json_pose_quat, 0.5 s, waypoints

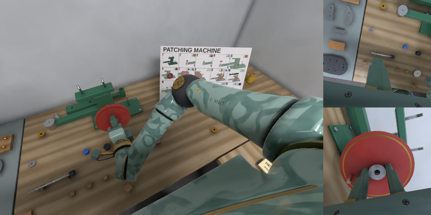R 479 7 119, 99 0 -16, 16 0 99, 32. L 428 338 321, 20 -1 -98, 0 -100 1, 0. Base. Head -26 52. Camera 122 -33 602, 55 -27 -79, -44 -90 0
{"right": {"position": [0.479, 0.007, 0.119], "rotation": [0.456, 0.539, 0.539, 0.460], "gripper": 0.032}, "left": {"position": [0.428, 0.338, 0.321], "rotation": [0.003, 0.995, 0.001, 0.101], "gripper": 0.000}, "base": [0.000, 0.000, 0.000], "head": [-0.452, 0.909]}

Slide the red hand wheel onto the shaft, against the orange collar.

{"right": {"position": [0.504, 0.017, 0.094], "rotation": [0.498, 0.499, 0.502, 0.501], "gripper": 0.000}, "left": {"position": [0.427, 0.338, 0.321]}}
